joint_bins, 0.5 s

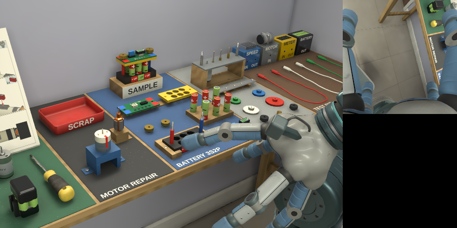R joints 30 -26 -83 138 -71 73 146, 294 53 229, 64 23 -73, 28 -96 -5, 160, tips 0 -93 158, 93 0 158, 0 93 158, -93 0 158. Torso joints 477. Base. Camera 118 544 639, 44 -75 -49, -85 -53 5

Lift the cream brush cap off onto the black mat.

129 125 127 127 127 130 131 255 128 128 128 128 128 128 128 128 128 128 128 128 128 196 121 83
